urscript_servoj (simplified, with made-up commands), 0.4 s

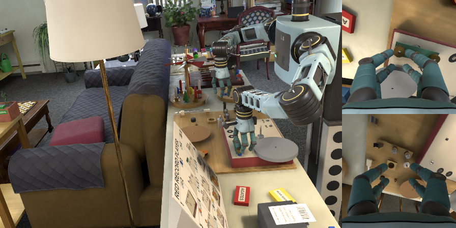R joints 62 64 -73 134 -105 92 138, 340 -199 182, 0 0 -100, -35 94 0, 45, tips 18 -30 131, 19 31 131, -19 30 131, -19 -31 131. L joints 61 63 -93 135 -120 79 -1, 303 188 96, 0 0 -100, 24 -97 0, 21, tips 18 19 132, 19 -18 131, -19 -16 131, -19 17 131. Torso joints 754. Base. Camera 513 1294 772, 5 -91 -42, -100 -2 -10
right: servoj([1.0768, 1.1181, -1.2811, 2.3466, -1.8339, 1.6067, 2.4083])
right: rq_move(153)
right: set_thumb([0.018, -0.030, 0.131])
right: set_index([0.019, 0.031, 0.131])
right: set_middle([-0.019, 0.030, 0.131])
right: set_ring([-0.019, -0.031, 0.131])
left: servoj([1.0650, 1.1058, -1.6253, 2.3495, -2.0954, 1.3757, -0.0259])
left: rq_move(206)
left: set_thumb([0.018, 0.019, 0.132])
left: set_index([0.019, -0.018, 0.131])
left: set_middle([-0.019, -0.016, 0.131])
left: set_ring([-0.019, 0.017, 0.131])
set_torso([0.754])
set_base([0.000, 0.000, 0.0000])

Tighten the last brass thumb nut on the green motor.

right: servoj([1.0753, 1.1173, -1.2826, 2.3455, -1.8365, 1.6052, 2.4083])
right: set_index([0.019, 0.030, 0.131])
right: set_ring([-0.019, -0.030, 0.131])
left: servoj([1.1356, 1.1359, -1.7070, 2.3446, -2.0819, 1.3318, -0.5688])
left: rq_move(248)
left: set_thumb([0.018, 0.011, 0.129])
left: set_index([0.019, -0.008, 0.127])
left: set_middle([-0.019, -0.006, 0.127])
left: set_ring([-0.019, 0.006, 0.127])
set_base([0.000, 0.000, 0.0001])
